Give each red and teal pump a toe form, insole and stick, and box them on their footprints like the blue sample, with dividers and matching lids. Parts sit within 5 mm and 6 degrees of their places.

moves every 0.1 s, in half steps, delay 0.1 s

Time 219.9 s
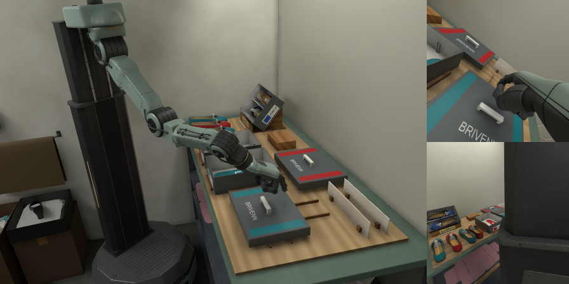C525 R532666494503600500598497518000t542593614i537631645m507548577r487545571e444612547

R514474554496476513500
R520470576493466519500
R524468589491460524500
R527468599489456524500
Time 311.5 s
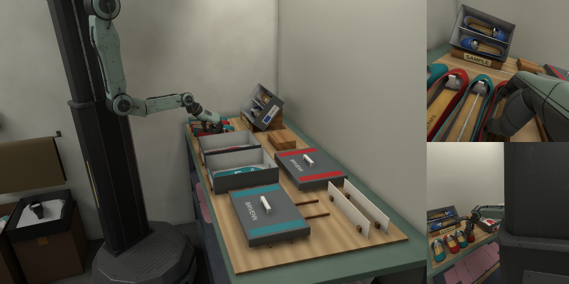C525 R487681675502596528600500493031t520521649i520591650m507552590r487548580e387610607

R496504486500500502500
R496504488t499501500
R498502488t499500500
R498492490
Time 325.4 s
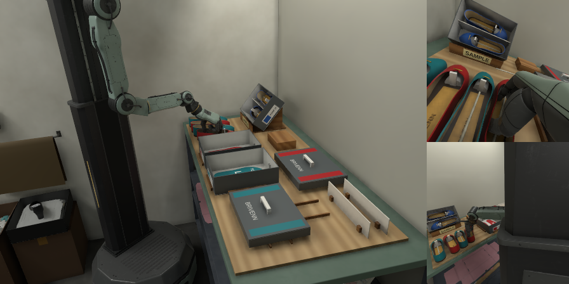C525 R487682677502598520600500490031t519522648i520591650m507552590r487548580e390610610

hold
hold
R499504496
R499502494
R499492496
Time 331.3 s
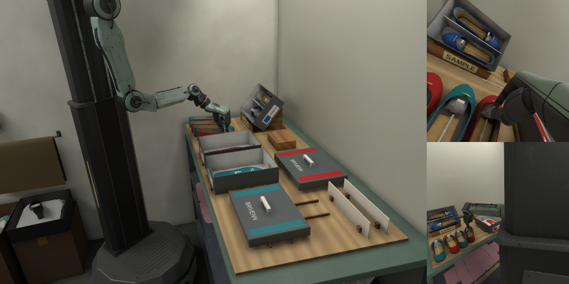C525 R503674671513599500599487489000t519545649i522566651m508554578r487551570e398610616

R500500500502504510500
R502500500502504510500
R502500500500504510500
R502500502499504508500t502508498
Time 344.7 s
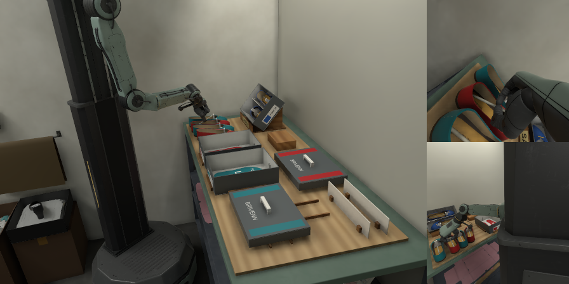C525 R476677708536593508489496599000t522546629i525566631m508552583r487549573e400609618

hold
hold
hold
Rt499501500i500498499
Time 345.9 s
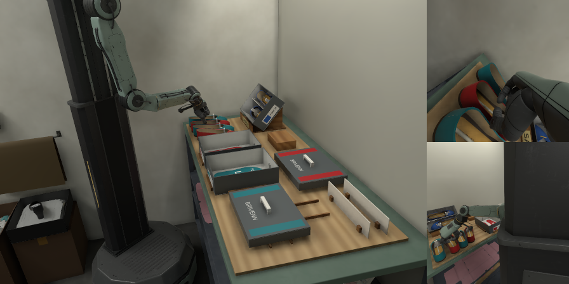C525 R476678708536593508489496599005t522539628i524574631m508552586r487548577e399609618

Rm500500503
R500488500
R500470500
R500456500
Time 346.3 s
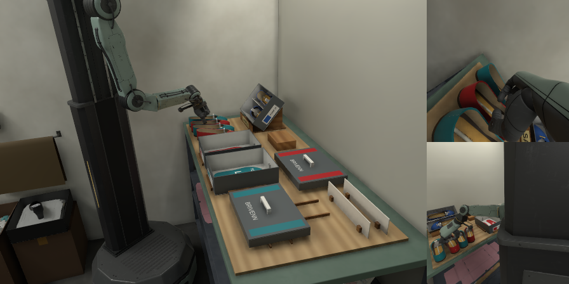C525 R476675708536593508489496599010t523536628i524577631m508552589r487548579e399609618

R498450500
R498462500
R500484500
hold
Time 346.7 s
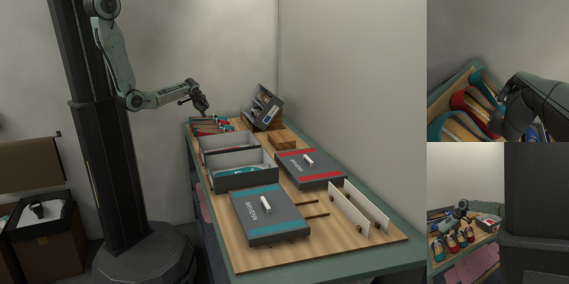C525 R476668708536593508489496599010t523536628i524577631m508552589r487548579e398610617

hold
Rt500499501i500501502m500500501
Rt500492510i499511512m499501514
Rt500475519i500529519m498513537
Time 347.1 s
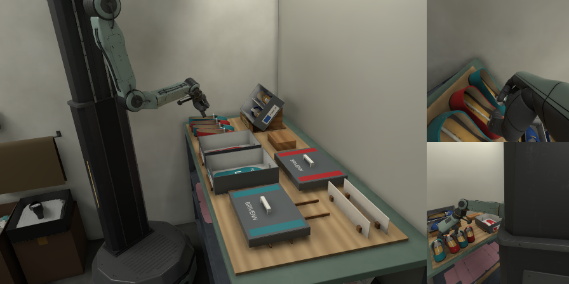C525 R476668708536593508489496599014t523533632i523581636m508552594r487548579e398610617

Rt498460517i506540514m499546553
Rt498465508i506533504m501562542
Rt498478500i506517499m502550518
Rt499490498i503506499m501530503
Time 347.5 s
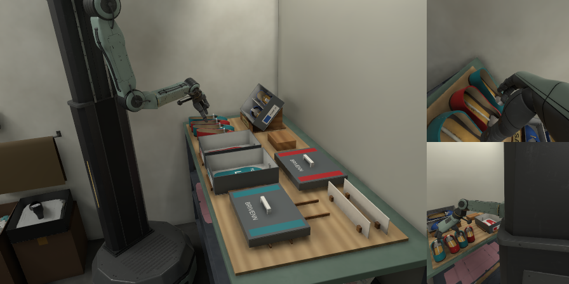C525 R476668708536593508489496599102t521493649i528623650m507605649r487548579e398610617

Rm501514500
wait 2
Rm500501500
Rt500507501i500498500m500498500
R501498496500500502500t500510502i500495501m500495500
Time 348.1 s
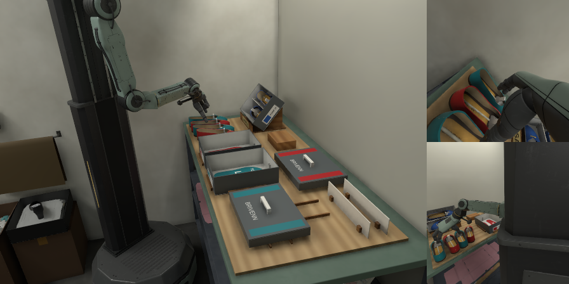C525 R476668708536593508489496599115t520487647i530625649m509625650r487548579e398610617

R505496491500502502500t499512501i500493501m500492500
R506496487501502504500t499511500i500491500m500490500
R504498485501502504500t500511500i500490500m500489500
R506496485501504504500t500510500i500490500m500489500
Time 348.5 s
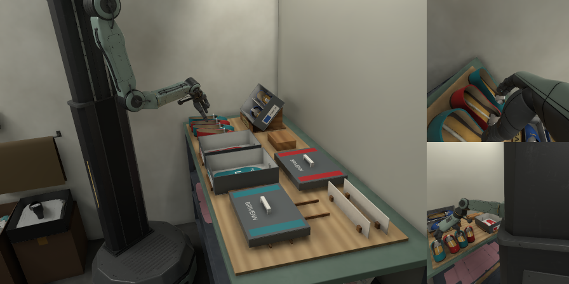C525 R476667706534594508490495599097t519501649i530616650m508617650r487548579e399610617

R507496483501504504500t500510500i500490500m500490500
R511496476503504506500t500511500i500490500m500490500
R513498468503506508500t500511500i500490500m500490500
R515496465502506510500t500510500i501490500m500489500
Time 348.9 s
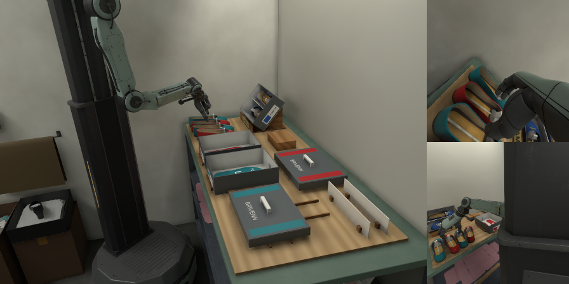C525 R478666702531595508493494600070t519514649i530603650m508603650r487548579e398610616

R515496465502506510500t500508500i500489500m500489500
R515496465503508510500t500508500i500489500m500489500
R514498461503508510500t500509500i500489500m500489500
R516498459503508510500t500509500i500490500m500490500
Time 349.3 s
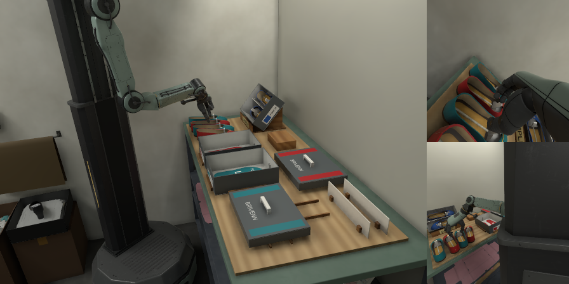C525 R481666694525596509498491600045t519525649i530589650m508588650r487548579e398610614

R518500459504508512500t500510500i500490500m500490500
R518500459504508512500t500503500i500494500m500495500
R518500459503508510500t500504500i500494500m500495500
R516502459502508510500t500501499i500498499m500499499
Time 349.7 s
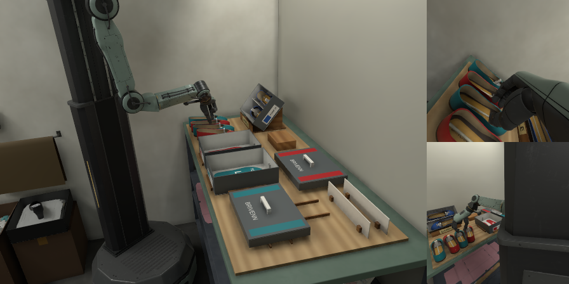C525 R484666685517598512505487599022t519536649i531577650m508576650r487548579e399610613

R516500459503508510500t500504499i500497499m500498499r500500498
R516500459503508510500t500502500i500499500m500499500r500500501
R516502461503508510500t500501500r500500501
R515504463503506510500t500502500i500499500m500499500r500500498
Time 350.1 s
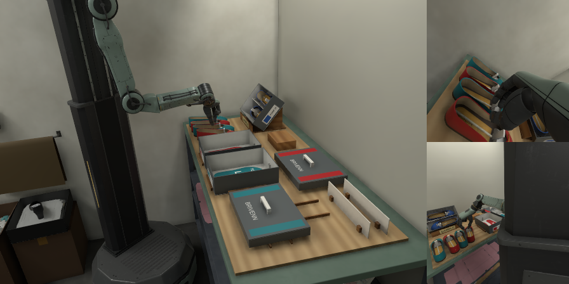C525 R488666675510598514513485598016t520539648i531573650m508574649r487548579e401610612

R513506468503506510500t500499500i500499500m499500500r500500501
R510510472503504508500t500503500i500498500m500499500r500500499
R509512478503504504500t500500501i500501500r500500502
R507514483501504504500i500501500r500500501
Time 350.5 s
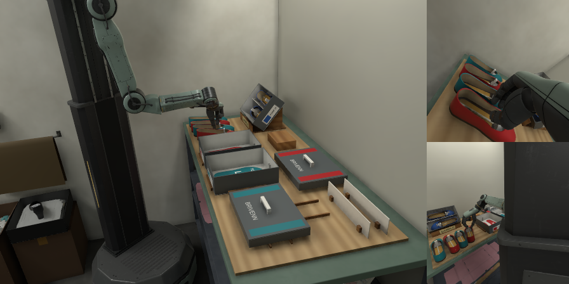C525 R490667669505598517517483597015t520539648i531572650m508573650r487548579e403609612

R507514483501504504500t500499500r500500501
R506514485503502504500
R502514490
R501514494
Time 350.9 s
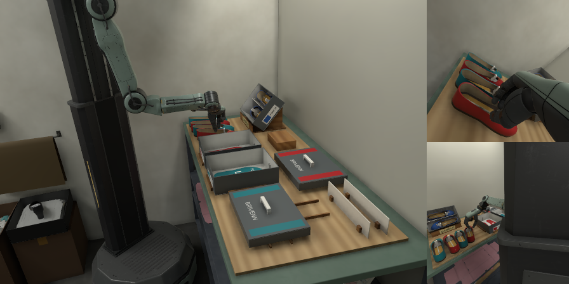C525 R492671665502598519520481596015t520539649i531573650m508573650r487548580e405609611

R502514498500502500500
R502514498
R502514498
R502510498
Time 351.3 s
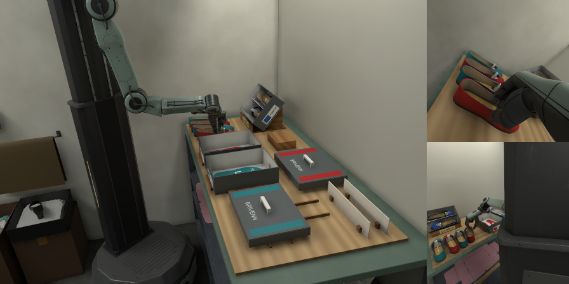C525 R492674664502598519521481596015t520539649i531573650m508573650r487548580e406609611

hold
hold
hold
hold
R498510500498502502500
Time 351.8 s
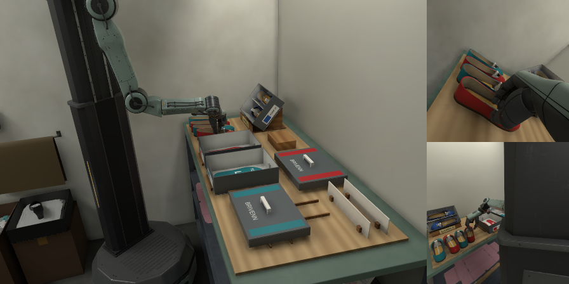C525 R492675664502598519521481596015t520539649i531573650m508573650r487548580e406609611

R500522500
R500524502
R500520500
R500512500
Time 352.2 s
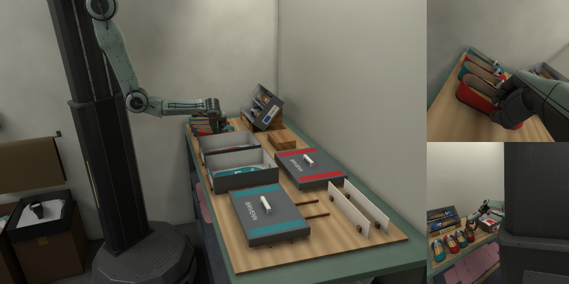C525 R492679664501598518522482596015t520539649i531573650m508573650r487548580e407609611

hold
hold
hold
Rt500504500i500497500m500497500
Rt500505500i500495500m500496500
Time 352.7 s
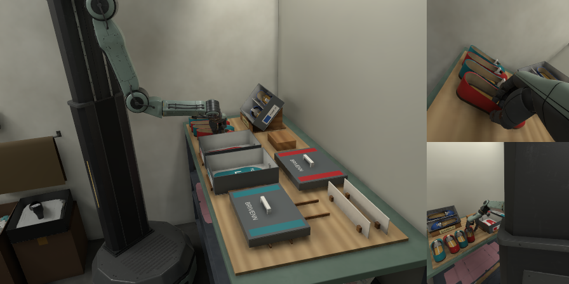C525 R492680664502598518522482596014t520539649i531573650m508573650r487548580e407609611

Rt500505500i500495500m500495500
Rt500505500i500495500m500495500
Rt500504500i500495500m500495500
Rt500499500i500495500m500495500
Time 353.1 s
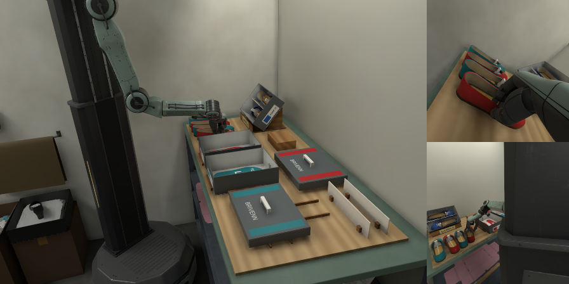C525 R492680664502598518522482596002t520545649i531566650m508566650r487548580e407609611

Rt500503499i500499500m500499500
Rt500508497i499498498m499498498r500500498
Rt501514495i499496497m499496497r500500496
hold
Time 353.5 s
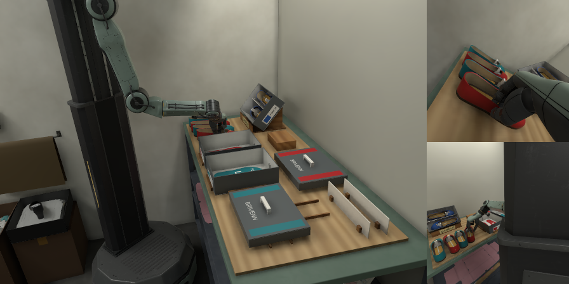C525 R492680664502598518522482596000t520546648i531565650m508565650r487548579e407609611

Ri499495498r500500496
Rm500495497r500500497
Rr500500497
Rt501511497r500501497
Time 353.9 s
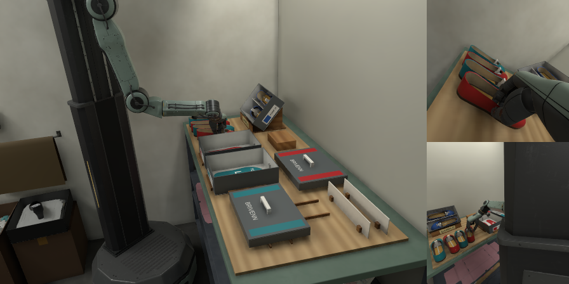C525 R492680664502598518522482596000t520547648i531566649m508565649r487548573e407609611

hold
Rr500501497
hold
R500490500502500500500r500501497
